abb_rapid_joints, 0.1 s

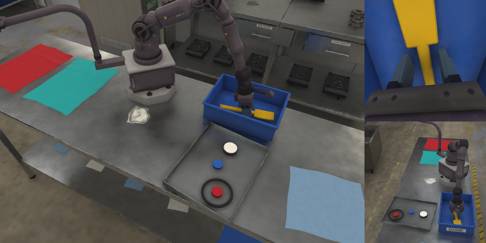R joints -56 57 -7 97 31 12 147, 302 362 876, 17 22 -96, 82 -58 1, 46. Camera 998 -154 1664, -66 20 -73, 30 95 -1
MoveAbsJ [-55.6,56.7,-7.3,97.4,31.4,11.9,147.5], vmax, fine, tool0;
g_MoveTo 46.3;

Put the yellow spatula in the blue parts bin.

MoveAbsJ [-56.1,55.5,-8.0,97.9,31.4,12.8,147.7], vmax, fine, tool0;
